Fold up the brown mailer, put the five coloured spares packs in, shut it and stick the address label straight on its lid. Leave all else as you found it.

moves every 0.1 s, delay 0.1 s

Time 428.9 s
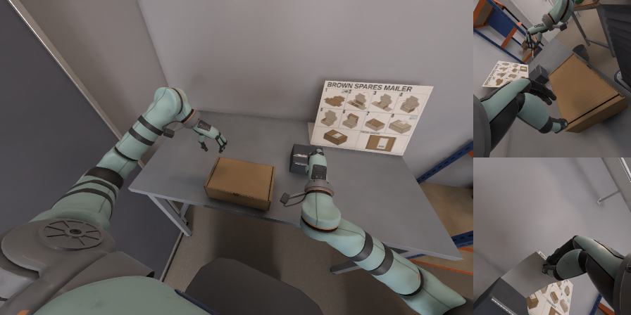C549 R553595333524553581515415551000t513534604i518542605m504543606e599607239 L475601348500600500400500508040t513487604i518434605m504434605e406588306 E522543

R465495524e467500530
R465496524500501500500e466497529
R465496524e466495528
R465496524e466492526
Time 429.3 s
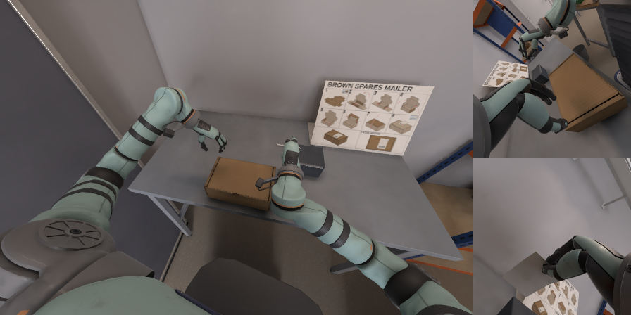C549 R537593343525553581515415551000t513534604i518542605m504543606e584607252 L475601348500600500400500508040t513487604i518434605m504434605e407587306 E522543

R465496524e466490524
R466496524e466487523
R466496524e465485521
R465496524500500501500e466479523
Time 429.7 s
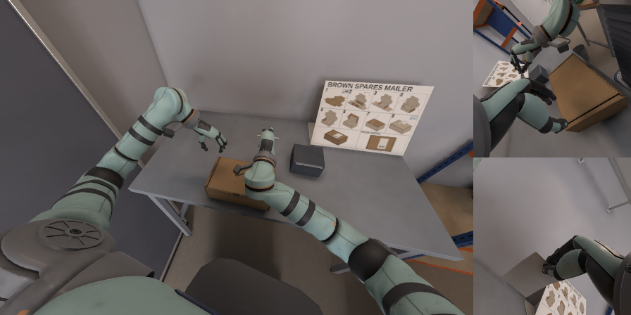C549 R522592355526553581515415551000t513534604i518542605m504543606e569603263 L476601348500600500400500508040t513487604i518434605m504434605e407587306 E522543

R473496518e476478520
R489497508
R499498501
hold
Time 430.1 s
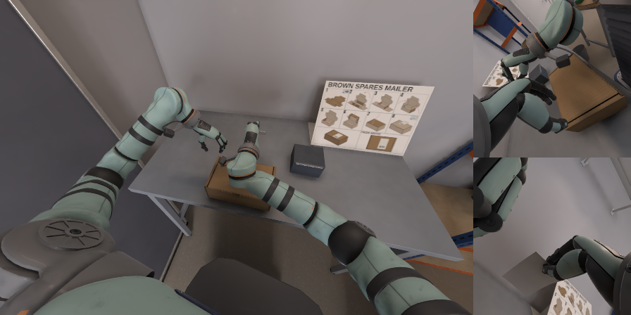C549 R513591361526553581516415551000t513534604i518542605m504543606e559596269 L476601348500600500400500508040t513487604i518434605m504434605e407587306 E522543

hold
hold
R496500481e506501499
R491501462e511505496
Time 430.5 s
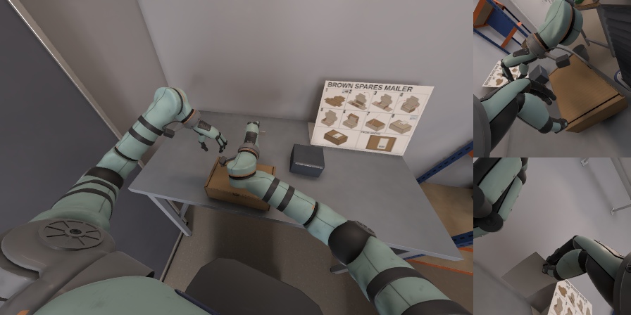C549 R512591360525553581516415551000t513534604i518542605m504543606e559596270 L476601348500600500400500508040t513487604i518434605m504434605e407587306 E522543

R490502456e506511491
R490502456e500517486
R490502456e496519483
R490503459e495519483
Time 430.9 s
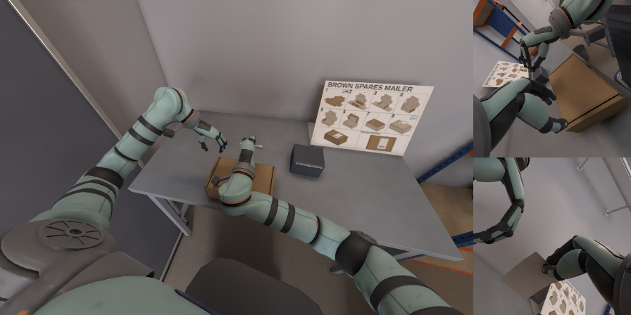C549 R508592342525553581516415551000t513534604i518542605m504543606e562600266 L476601348500600500400500508040t513487604i518434605m504434605e407587306 E522543

R492507468e496513487
R495512478e498509491
R498514488
R500514495
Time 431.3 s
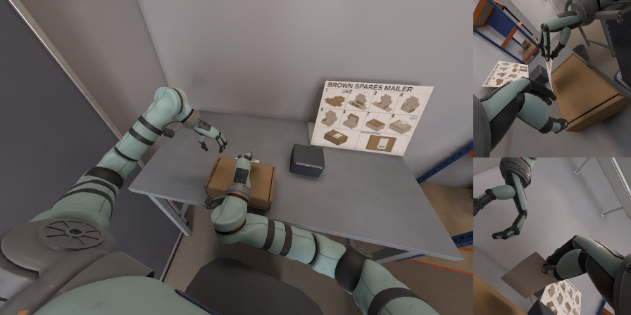C549 R505597330525553581516415551000t513534604i518542605m504543606e560607260 L476601348500600500400500508040t513487604i518434605m504434605e407587306 E522543

R501512498
R501511498
R500510496
R499509494
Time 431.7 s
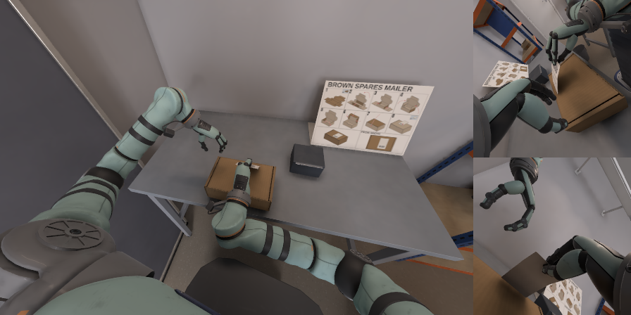C549 R505603329525553581516415551000t513534604i518542605m504543606e560609257 L476601348500600500400500508040t513487604i518434605m504434605e407587306 E522543

R499509492
R499509492t502511495m500494496
R499509492
R498510492e499502497
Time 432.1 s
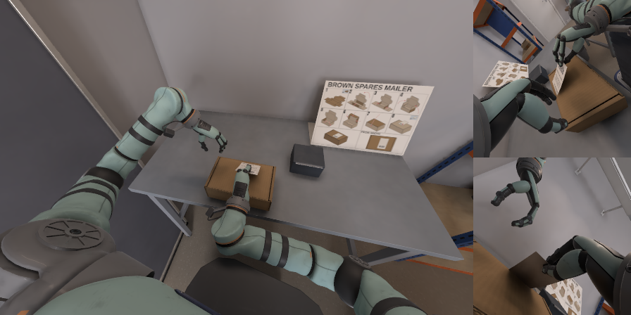C549 R504607326525553581516415551000t513534604i518542605m503542605e560611255 L476601348500600500400500508040t513487604i518434605m504434605e407587306 E522543

R498510492m501496498
R499510493
R499510493
R499510493
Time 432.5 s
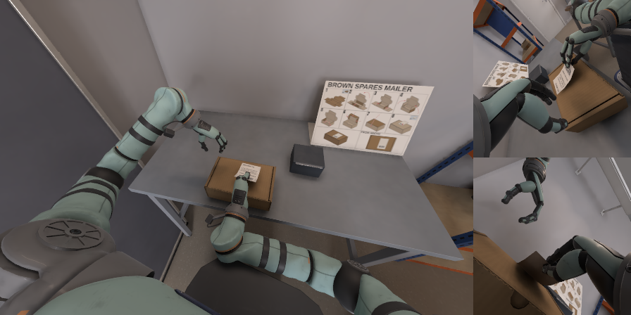C549 R503613324525553581516415551000t513534604i518542605m504542605e560612253 L476601348500600500400500508040t513487604i518434605m504434605e407587306 E522543

R500511494
R500510495
R500505497
R500501498
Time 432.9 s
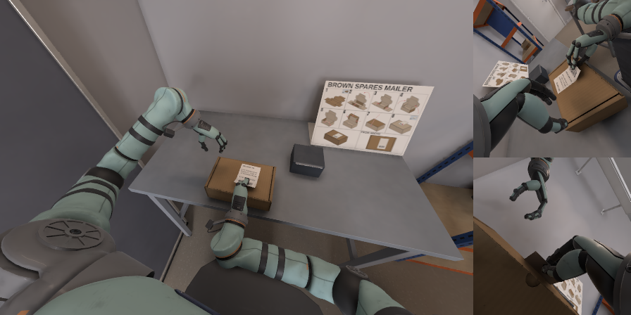C549 R503618322525553581516415551000t514533604i518542605m504542605e559614250 L476601348500600500400500508040t513487604i518434605m504434605e407587306 E522543

hold
hold
R500498498500498500500 L522506492e514511503
R499499497500496500500 L543513484e527518505
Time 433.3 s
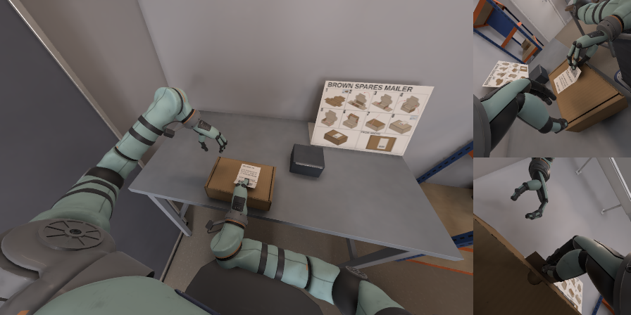C549 R503618322525553581516415551000t514533604i518542605m504542605e559614250 L477601348500600500400500508040t513487604i518434605m504434605e407587306 E522543

R500500498500497500500 L550514482e532519505
L549515482
L542517484
L533519487
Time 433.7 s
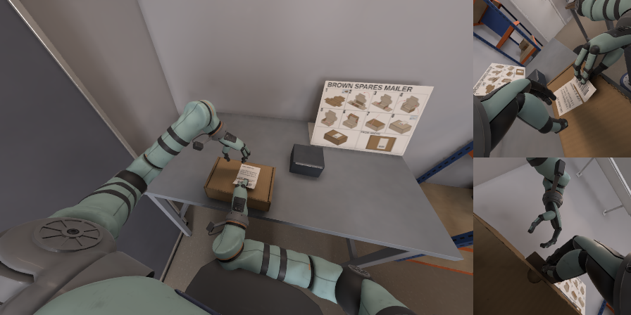C549 R502618321522553582514415551000t514533604i518542605m504542605e560614251 L498609341499600500400499508040t513487604i518434605m504434605e420595308 E522543

L521518490
L511517493
L506516495e508514490
L504515497
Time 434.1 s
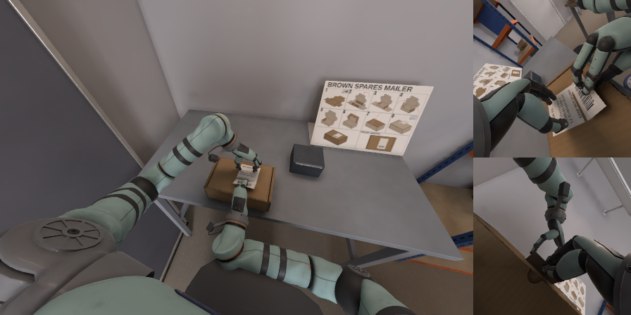C549 R502618321522553582514415551000t514533604i518542605m504542605e560614251 L506618337500600500400500508040t513487604i518434605m504434605e427601306 E522543

L503508498
hold
L500501498m500499501
hold
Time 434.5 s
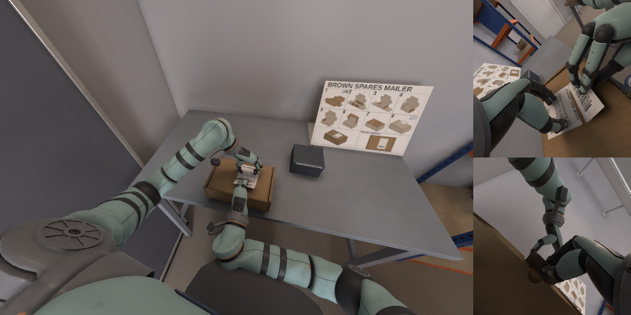C549 R502618322522553582514415551000t514533604i518542605m504542605e561614251 L507620337500600500400500508039t513487604i518435605m504435604e428604304 E522543

Rt500509497i499493497m500497499
Rt500503499i500498499m500499499 Lt500500501
Rt500499500i500501500m500501500 Lm500498502
Rt500499500m500502500
Rt500498500i500502501m500502500
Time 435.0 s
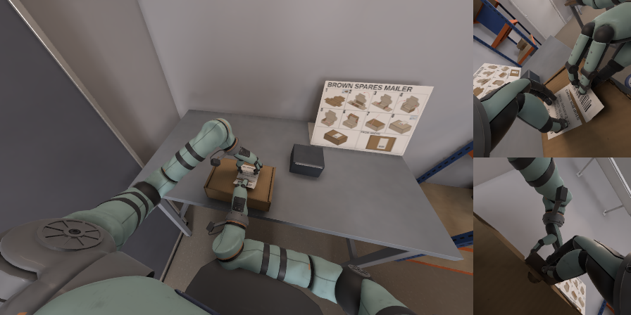C549 R502618322522553582514415551000t513532604i518542605m504542605e560614251 L507620337500600500400500508039t512487605i518435605m503435605e428604304 E522543

Rt500498500i500503500m500503500 Lt501500500
Rt500494500i500508500m500507500 Lm500497501
Rt500492500i500509500m500508500
Rt500491500i500508500
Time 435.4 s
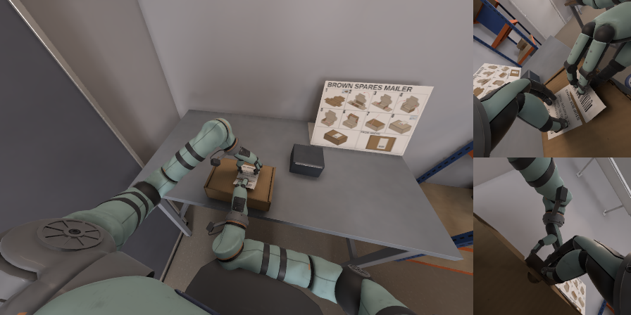C549 R502618322522553582514415551004t513529604i518545606m504546605e561614251 L507620337501600501400500508039t512487605i518434605m503435605e428604304 E522543

Rt499493500i500504500 Lm500497501
hold
Rt499496500 Lm500496501
Lt501500499
hold
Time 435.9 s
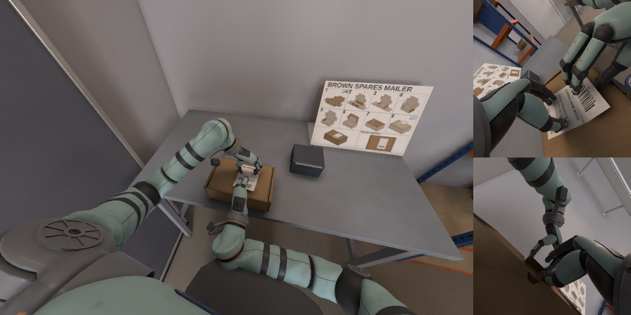C549 R502618322522553582514415551018t513522604i518553606m504552605e561614251 L507620337500600501400500508039t513487604i518434605m503435605e428604304 E522543

hold
Rt499497501
Rt498497501
Lt499500501m500496502
Rt498497501
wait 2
R500498496 Lm501495502
R500496493t498498501
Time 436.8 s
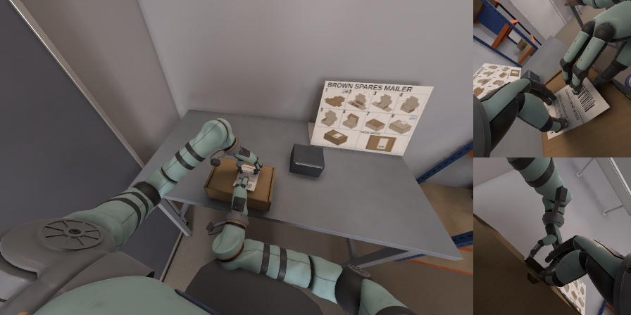C549 R502618322522553582514415551018t513522604i518553606m504552605e561614251 L507620337501600501400501508039t513487605i518434605m503435605e428604304 E522543

R499497492t499498501
R498498492t501502500 Lt500500499
R498498491t501504500
R499498489t501505499e502501498
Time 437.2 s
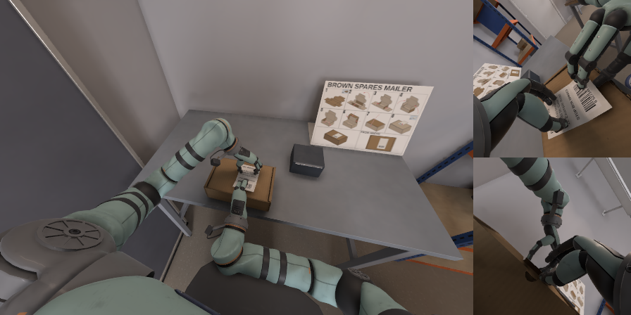C549 R501618319522553582514415552019t511521605i518553606m504552605e560615249 L507620337501600501400501508039t513487605i518434605m504435605e428604304 E522543

R504496486500499500500
R512493484498497501500 Lm500494501
R525489486496496501500
R535486490495495501500 L501501498
